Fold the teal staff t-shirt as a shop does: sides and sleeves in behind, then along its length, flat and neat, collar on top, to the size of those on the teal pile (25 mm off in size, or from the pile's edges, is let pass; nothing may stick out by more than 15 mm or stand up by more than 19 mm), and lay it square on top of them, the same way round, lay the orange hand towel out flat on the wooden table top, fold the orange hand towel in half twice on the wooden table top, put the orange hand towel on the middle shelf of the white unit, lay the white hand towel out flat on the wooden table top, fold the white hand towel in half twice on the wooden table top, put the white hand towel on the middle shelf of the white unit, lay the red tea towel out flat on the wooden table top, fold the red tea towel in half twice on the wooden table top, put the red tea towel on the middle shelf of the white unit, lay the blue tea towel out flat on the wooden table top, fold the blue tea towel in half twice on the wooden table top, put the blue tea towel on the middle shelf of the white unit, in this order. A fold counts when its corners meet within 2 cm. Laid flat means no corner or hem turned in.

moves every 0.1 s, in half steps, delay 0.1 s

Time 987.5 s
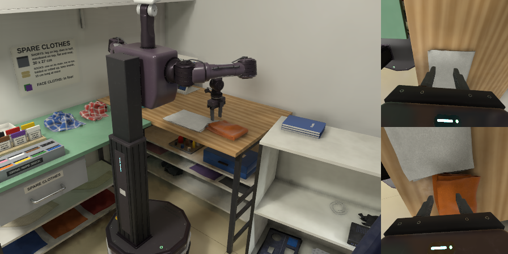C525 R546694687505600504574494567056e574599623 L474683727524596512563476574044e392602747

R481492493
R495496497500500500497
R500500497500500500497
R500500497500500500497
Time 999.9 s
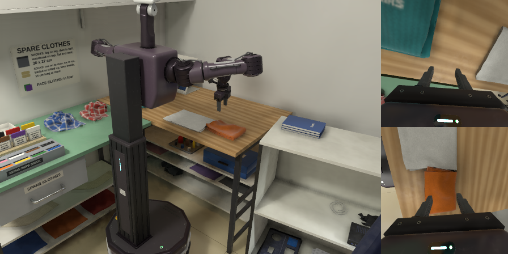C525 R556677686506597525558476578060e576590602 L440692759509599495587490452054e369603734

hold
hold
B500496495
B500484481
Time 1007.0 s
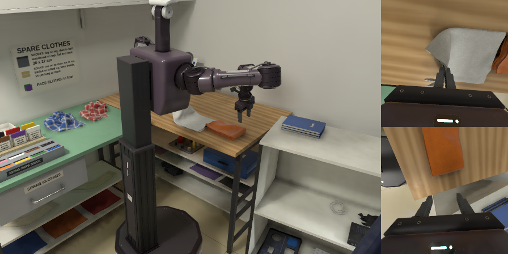C525 R583677646511597524572476565060e586590559 L505686724495600505577507436004e441594739

L539486465512500513500e604456488
L539492468510500515500e605462479
L537502470509500513500e601468472
L536512468509500510500e597474465
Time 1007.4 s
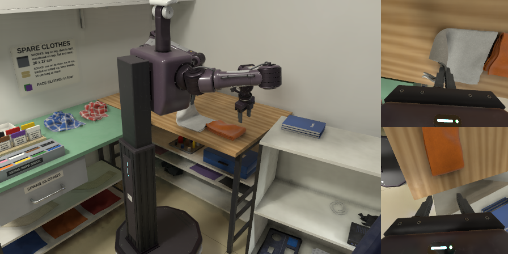C525 R583677646511597524572476565060e586590559 L513684718485598512576519437003e464586735

L534520469508500509500e593478457
L533524471508500509500e592482450
L531526472509502510500e587490447
L528526475509502510500e580498445
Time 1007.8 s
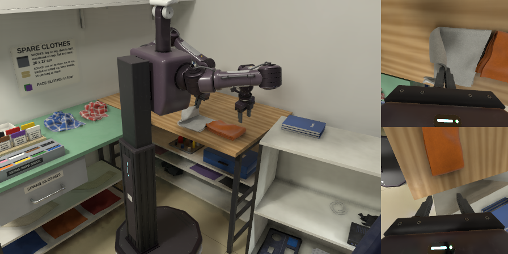C525 R583677646511596524572476565060e586590559 L521690710477595519573530439003e484582724

L525526477507500507500e564512454
L522524480507500505500
L519522483505500506500
L518522484504500504500
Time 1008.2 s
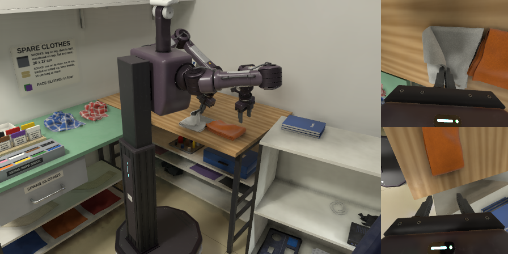C525 R583677646511596524572476565060e586590559 L527695706472593524571537440003e495585715

L515522487504500504500
L512522487504500504500
L509518489504500504500
L505512493
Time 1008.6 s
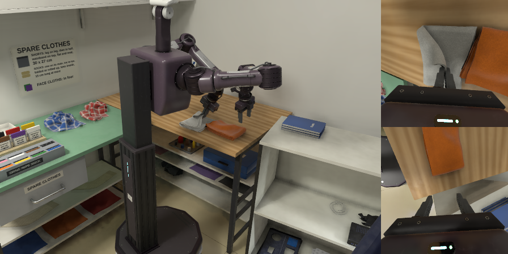C525 R583677646511596524572476565060e586590559 L530700703468591526570541442003e502590710

hold
hold
hold
L497500500
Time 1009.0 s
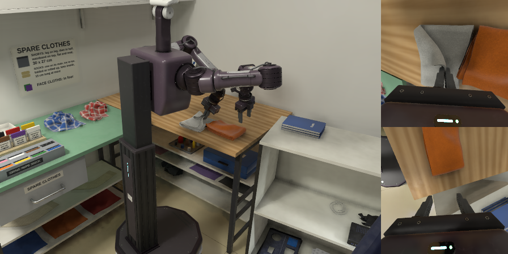C525 R583677646511596524572476565060e586590559 L531701703468591527570542442003e502591709

hold
L496500501501500501500
L496500501
hold
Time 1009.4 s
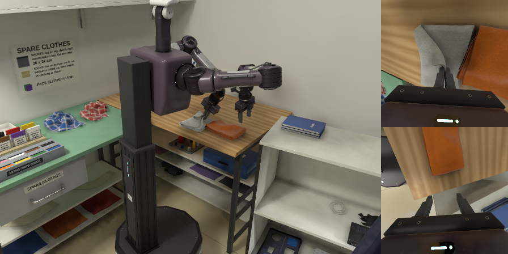C525 R583677646511596524572476565060e586590559 L531702703467591527569542442003e503591709

hold
L493490504500500497500
L488480508498500494500
L484470512493500493500
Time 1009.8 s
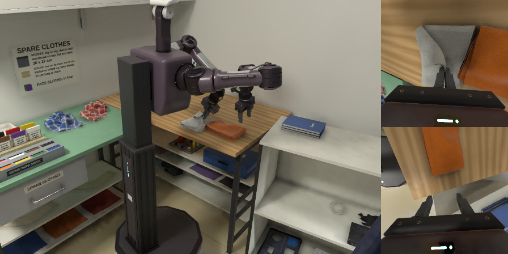C525 R583677646511596524572476565060e586590559 L530699704470592526571540441003e500589711

L478464517493500493500
L473462518493500493500
L472464520492500491500
L472468520492500491500
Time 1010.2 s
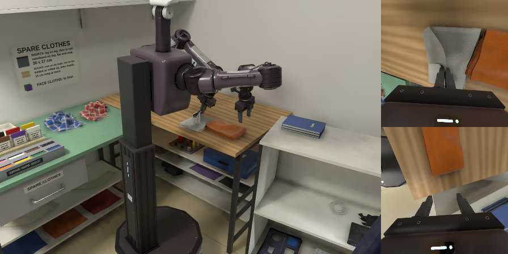C525 R583677646511596524572476565060e586590559 L525692707475595521573532439003e489582720

L470472521491500490500
L466472525489500488500
L463472528487500485500
L460474527485500484500e404484537
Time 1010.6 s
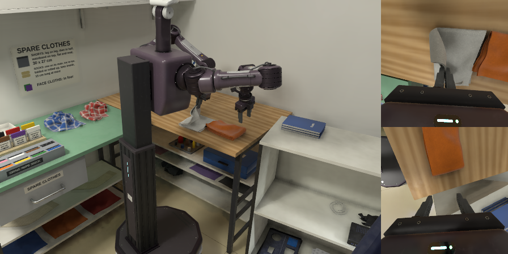C525 R583677646511596524572476565060e586590559 L517685714486598512575519437003e472578729

L457476530485500484500e399488531
L457480530485500484500e392506529
L457486530487500485500e391532527
L458492532487500485500e396538518
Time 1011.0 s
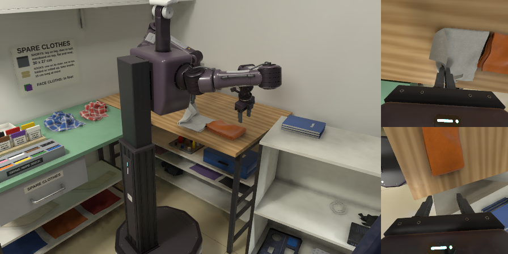C525 R583677646511596524572476565060e586590559 L509682719497600503577504436003e448579736

L460500530487500485500e402542510
L460510527488498487500e405548504
L457518527491498487500e414554496
L459524529491500487500e421554490
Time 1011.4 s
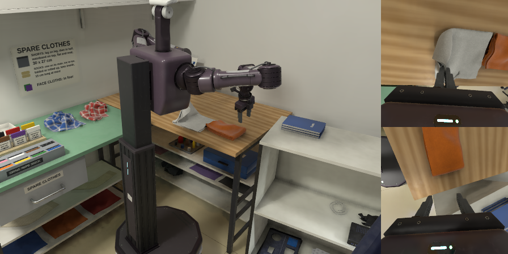C525 R583677646511597524572476565060e586590559 L501684726507600494577490437003e426590736

L460528527488500487500e427548484
L464530526490500485500e437542481
L466532525490500485500
L470532521491500490500
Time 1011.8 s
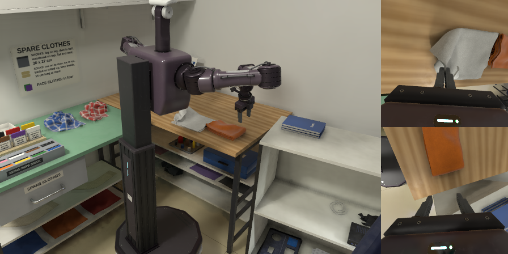C525 R583677646511596524572476565060e586590559 L492692733519597484575476438003e411599732

L475530517493500493500
L476532516496500493500
L478534514496500493500
L481534512493500493500
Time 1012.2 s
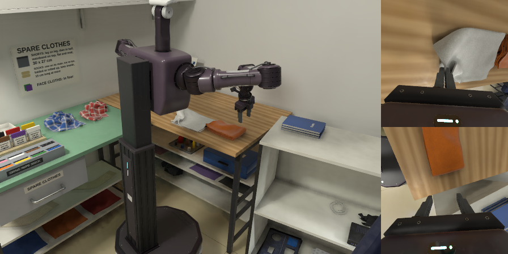C525 R583677646511597524572476565060e586590559 L487699737523595481573470439003e406602729

L484534509495500494500
L488530508498500494500
L491526505
L493524504e511510503
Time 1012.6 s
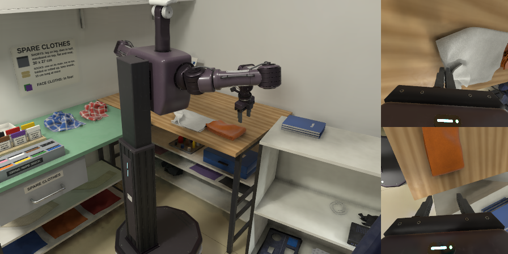C525 R583677646511597524572476565060e586590559 L485706739526594478572466439003e406603729

L493522501
L494518500
L499510501
L499504499
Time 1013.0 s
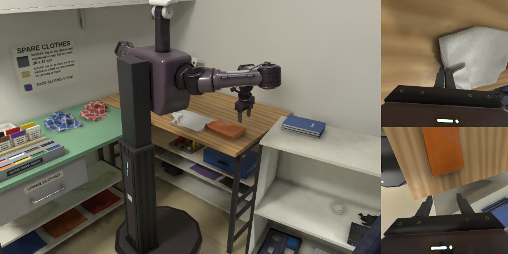C525 R583677646511597524572476565060e586590559 L484710740526594479572466439003e407604730

hold
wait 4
L500498497
L502496496
hold
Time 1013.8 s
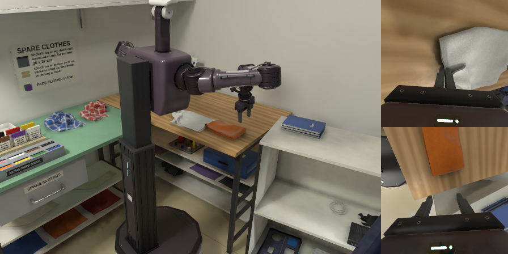C525 R583677646511597524572476565060e586590559 L484710739526594479572466440003e407604730

hold
L499498499497500500500
hold
L500492500500500500500
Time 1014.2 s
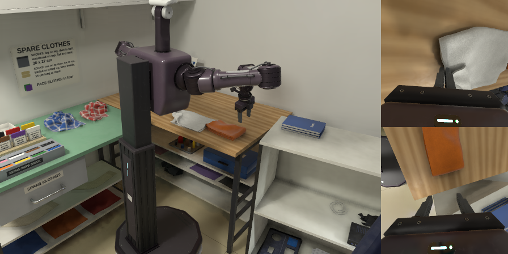C525 R583677646511597524572476565060e586590559 L484709739526594478572466440003e407604730

L500486500504500502500
L501478501503500503500
L503472503503500503500
L504470504504500504500
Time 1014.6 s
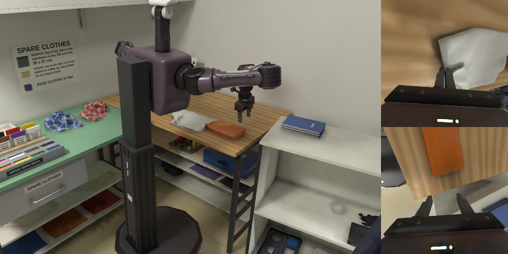C525 R583677646511597524572476565060e586590559 L485705740524595480573469439003e406603730

L505470506504500504500
L508468506504500504500
L508468506505500506500
L511466506505500506500
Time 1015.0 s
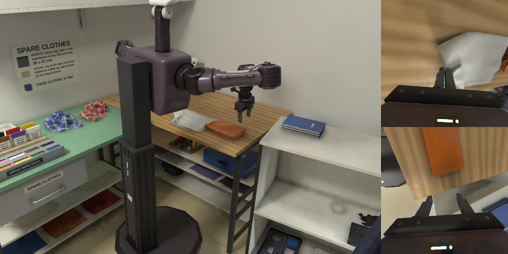C525 R583677646511597524572476565060e586590559 L486699742521596483574473438003e407602730

L514466506505500509500
L517468504505500509500
L520468504507500507500
L522466507507500507500
